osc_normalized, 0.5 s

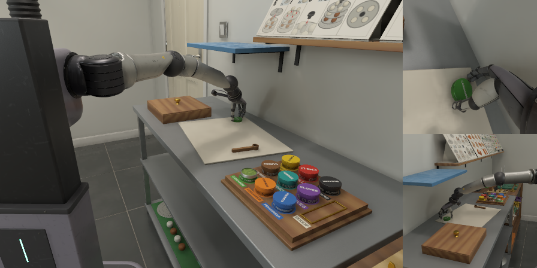R 550 -589 26, 0 0 -100, 78 -62 0, 62, tips 13 2 105, 20 76 106, 5 76 105, -8 34 55. Base. Camera -619 -427 416, 92 1 -38, 1 -100 0

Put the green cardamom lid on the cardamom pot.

[0.000, 0.000, -0.007, 0.000, 0.000, 0.000, -0.22, 0.000, 0.057, 0.000, 0.000, -0.026, 0.000, 0.000, -0.032, 0.000, 0.000, 0.000, 0.000, 0.000, 0.000, 0.000]
